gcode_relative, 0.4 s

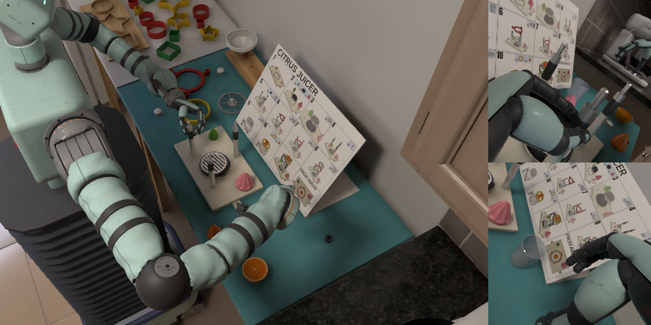R 392 -399 992, 0 1 -100, 76 65 0, 65, tips 12 0 104, 17 78 106, 4 78 105. L 324 -14 927, -46 -86 -23, -88 47 0, 10, tips 13 -26 104, 15 -49 104, 3 -49 103. Base. Camera 33 -878 1999, 28 52 -81, 88 -48 -1

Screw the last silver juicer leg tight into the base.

T1 G91 G1 X-0.3 Y0.1 Z0.4 A0.0 B0.0 C0.0 S65.2
T2 G91 G1 X2.3 Y1.2 Z0.0 A-0.1 B-0.2 C-15.2 S0.0
